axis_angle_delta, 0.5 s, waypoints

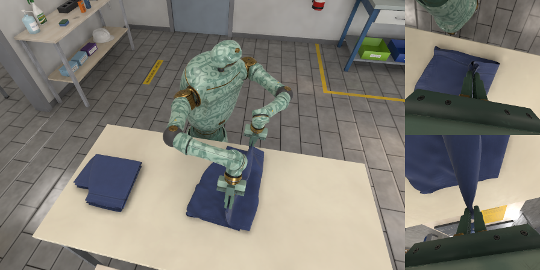R 661 -435 159, 28 -38 -88, 81 58 1, 8. L 473 -77 106, -6 -3 -100, 81 58 -7, 4. Base. Camera 945 -782 1106, -52 41 -75, 64 77 -3

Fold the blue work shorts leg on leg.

right position: -4.1 -2.8 -4.3; rotation: 0.86 -0.52 0.01 4.3; gripper: 0.5
left position: -2.3 -1.6 -2.2; rotation: 0.54 -0.84 0.00 6.7; gripper: 0.2
base: 0.0 0.0 0.0
